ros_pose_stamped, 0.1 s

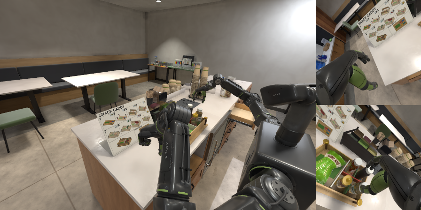R 511 -389 476, 1 0 -100, 100 -1 1, 59, tips 15 10 124, 24 84 126, 6 84 125, -10 40 66, -21 40 59. L 422 289 503, 0 1 -100, -100 0 0, 71, tips 15 -4 125, 24 -90 126, 7 -90 125, -10 -41 66, -22 -39 59. Base. Camera 154 604 888, 56 -71 -43, -78 -63 4
right_pose: {position: {x: 0.5113, y: -0.3886, z: 0.4755}, orientation: {x: 0.710, y: 0.704, z: 0.005, w: 0.004}}
right_gripper: {position: 0.0588}
right_thumb: {thumb_x: 0.0152, thumb_y: 0.0100, thumb_z: 0.1244}
right_index: {index_x: 0.0236, index_y: 0.0840, index_z: 0.1258}
right_middle: {middle_x: 0.0061, middle_y: 0.0836, middle_z: 0.1251}
right_ring: {ring_x: -0.0099, ring_y: 0.0402, ring_z: 0.0658}
right_little: {little_x: -0.0212, little_y: 0.0399, little_z: 0.0588}
left_pose: {position: {x: 0.4221, y: 0.2887, z: 0.5026}, orientation: {x: -0.706, y: 0.708, z: 0.004, w: 0.002}}
left_gripper: {position: 0.0709}
left_thumb: {thumb_x: 0.0154, thumb_y: -0.0040, thumb_z: 0.1246}
left_index: {index_x: 0.0236, index_y: -0.0899, index_z: 0.1255}
left_middle: {middle_x: 0.0065, middle_y: -0.0899, middle_z: 0.1254}
left_ring: {ring_x: -0.0100, ring_y: -0.0406, ring_z: 0.0658}
left_little: {little_x: -0.0217, little_y: -0.0391, little_z: 0.0595}
base: {forward: 0.0000, left: 0.0000, turn_left: 0.000}

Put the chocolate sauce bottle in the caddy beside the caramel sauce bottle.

right_pose: {position: {x: 0.4685, y: -0.3602, z: 0.4832}, orientation: {x: 0.710, y: 0.705, z: 0.004, w: 0.000}}
right_gripper: {position: 0.0585}
right_thumb: {thumb_x: 0.0151, thumb_y: 0.0099, thumb_z: 0.1244}
right_index: {index_x: 0.0236, index_y: 0.0846, index_z: 0.1258}
right_middle: {middle_x: 0.0061, middle_y: 0.0835, middle_z: 0.1251}
right_ring: {ring_x: -0.0100, ring_y: 0.0400, ring_z: 0.0658}
right_little: {little_x: -0.0211, little_y: 0.0394, little_z: 0.0593}
left_pose: {position: {x: 0.4230, y: 0.2886, z: 0.5021}, orientation: {x: -0.706, y: 0.708, z: 0.004, w: 0.002}}
left_gripper: {position: 0.0708}
left_thumb: {thumb_x: 0.0154, thumb_y: -0.0041, thumb_z: 0.1246}
left_index: {index_x: 0.0233, index_y: -0.0906, index_z: 0.1253}
left_middle: {middle_x: 0.0065, middle_y: -0.0898, middle_z: 0.1254}
left_ring: {ring_x: -0.0100, ring_y: -0.0406, ring_z: 0.0654}
left_little: {little_x: -0.0214, little_y: -0.0391, little_z: 0.0595}
base: {forward: 0.0000, left: -0.0002, turn_left: 0.000}
